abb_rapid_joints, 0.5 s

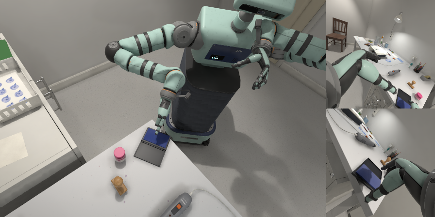R joints 45 78 -30 143 57 -110 120, 518 -285 52, 32 -11 -94, 90 -27 34, 59, tips 13 -11 103, 13 86 105, 5 37 65. L joints 132 48 -63 139 100 -129 -139, 444 -41 316, 51 -75 -42, -83 -55 -3, 81, tips 13 10 103, 18 -89 104, 3 -89 105. Torso joints 90. Camera 909 -334 719, -58 7 -81, -6 99 13
T_ROB_R: MoveAbsJ [45.4,78.5,-30.1,142.8,56.9,-110.0,120.1], vmax, fine, tool0;
T_ROB_R: g_MoveTo 59.3;
T_ROB_R: Set_thumb [12.6,-10.7,103.0];
T_ROB_R: Set_index [13.3,85.5,105.0];
T_ROB_R: Set_middle [4.9,36.8,64.9];
T_ROB_L: MoveAbsJ [131.6,47.5,-63.4,139.1,99.7,-129.4,-139.4], vmax, fine, tool0;
T_ROB_L: g_MoveTo 80.6;
T_ROB_L: Set_thumb [12.7,10.3,103.3];
T_ROB_L: Set_index [17.8,-89.0,104.3];
T_ROB_L: Set_middle [3.4,-89.5,105.3];
Set_torso [90.3];

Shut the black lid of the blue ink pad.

T_ROB_R: MoveAbsJ [49.7,77.7,-29.3,133.8,64.2,-104.1,111.8], vmax, fine, tool0;
T_ROB_R: g_MoveTo 42.8;
T_ROB_R: Set_thumb [12.6,3.0,98.7];
T_ROB_R: Set_index [12.6,74.9,98.2];
T_ROB_R: Set_middle [5.0,36.2,63.4];
T_ROB_L: MoveAbsJ [131.5,47.5,-63.4,139.1,99.6,-129.3,-139.5], vmax, fine, tool0;
